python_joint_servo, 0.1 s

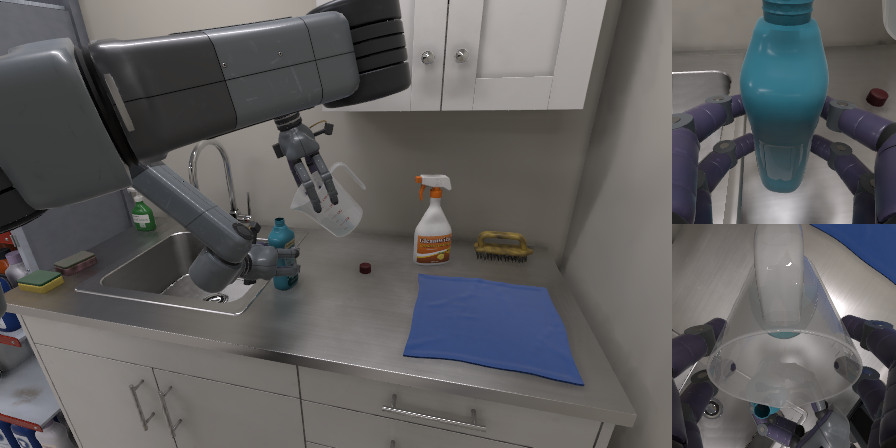R joints 103 45 -106 80 -97 86 1, 713 -270 259, 16 -26 -95, -83 -55 1, 101, tips 22 -60 176, 22 60 176, -22 61 176, -22 -60 176. L joints 93 -10 -130 83 -158 69 35, 683 -170 89, 92 -12 -38, -13 -99 0, 47, tips 22 33 175, 22 -33 175, -22 -34 175, -22 33 175. Torso joints 810. Camera -102 -555 548, 88 26 -40, 27 -96 -4
right.servo_j([1.801, 0.784, -1.851, 1.394, -1.700, 1.495, 0.017])
right.gripper.move(0.101)
right.move_thumb(0.022, -0.060, 0.176)
right.move_index(0.022, 0.060, 0.176)
right.move_middle(-0.022, 0.061, 0.176)
right.move_ring(-0.022, -0.060, 0.176)
left.servo_j([1.622, -0.173, -2.269, 1.446, -2.762, 1.207, 0.619])
left.gripper.move(0.047)
left.move_thumb(0.022, 0.033, 0.175)
left.move_index(0.022, -0.033, 0.175)
left.move_middle(-0.022, -0.034, 0.175)
left.move_ring(-0.022, 0.033, 0.175)
torso.move(0.810)

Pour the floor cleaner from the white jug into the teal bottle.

right.servo_j([1.809, 0.704, -1.861, 1.344, -1.746, 1.525, 0.119])
right.gripper.move(0.086)
right.move_thumb(0.022, -0.034, 0.174)
right.move_index(0.022, 0.023, 0.172)
right.move_middle(-0.022, 0.024, 0.173)
right.move_ring(-0.022, -0.022, 0.172)
left.servo_j([1.623, -0.173, -2.269, 1.448, -2.763, 1.209, 0.620])
left.gripper.move(0.032)
left.move_thumb(0.022, 0.009, 0.168)
left.move_index(0.022, 0.000, 0.164)
left.move_middle(-0.022, 0.000, 0.163)
left.move_ring(-0.022, -0.001, 0.163)
